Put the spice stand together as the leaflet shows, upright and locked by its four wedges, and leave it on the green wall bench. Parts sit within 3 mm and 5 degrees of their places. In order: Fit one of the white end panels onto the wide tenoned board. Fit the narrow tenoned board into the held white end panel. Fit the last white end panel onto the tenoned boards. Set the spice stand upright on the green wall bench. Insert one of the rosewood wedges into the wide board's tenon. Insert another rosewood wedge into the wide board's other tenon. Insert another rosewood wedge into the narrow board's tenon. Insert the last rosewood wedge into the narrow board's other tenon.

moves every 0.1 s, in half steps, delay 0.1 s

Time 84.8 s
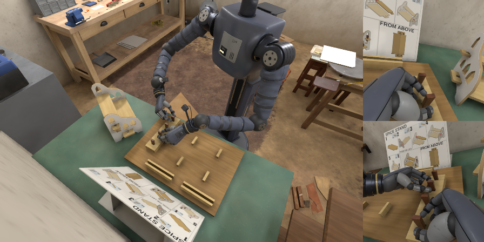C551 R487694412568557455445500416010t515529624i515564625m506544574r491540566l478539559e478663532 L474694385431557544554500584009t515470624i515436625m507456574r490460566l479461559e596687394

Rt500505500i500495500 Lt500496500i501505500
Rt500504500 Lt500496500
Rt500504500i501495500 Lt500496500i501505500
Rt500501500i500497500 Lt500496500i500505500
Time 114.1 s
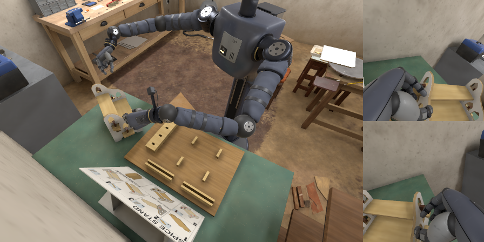C551 R399653463532569435409502458009t515530624i515565626m507543574r490541566l479539559e467629551 L442654387454551573583496556009t515470624i515435625m507456574r490460565l478461560e560651360

hold
L496504498
hold
hold
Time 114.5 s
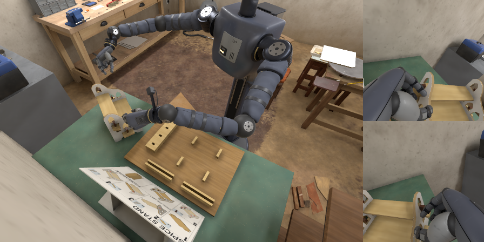C551 R399653463532569435409502458009t515530624i515565626m507543574r490541566l479539559e467629551 L442654386454551573583496556009t515470624i515435625m507456574r490460565l478461560e560651360

hold
hold
hold
hold
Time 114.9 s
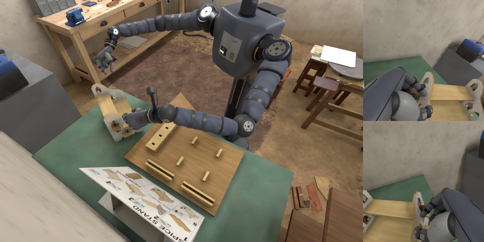C551 R399653463532569435409502458009t515530624i515565626m507543574r490541566l479539559e467629551 L442654387454551573583496556009t515470624i515435625m507456574r490460565l478461560e560651360

done
